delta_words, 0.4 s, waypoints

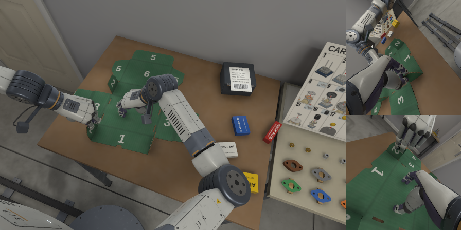R -129 696 390, 0 100 2, -97 0 24, 75, tips 15 1 124, 24 91 125, 7 92 125, -10 40 65, -22 39 59. L -271 654 334, 5 98 17, -97 1 23, 0, tips 16 -39 124, 27 -51 125, 5 -52 124, -10 -40 61, -21 -39 55. Camera 1513, 1 87 49, 100 -1 0

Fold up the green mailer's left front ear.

R right 3 down 18 near 2 tipnear 1 tipleft 1 close 2t500501500i500500500m500499501r500500500l500500500 L right 3 away 11 tipnear 10 tipleft 3t503473487i493515493m500510495r500499496l500499497
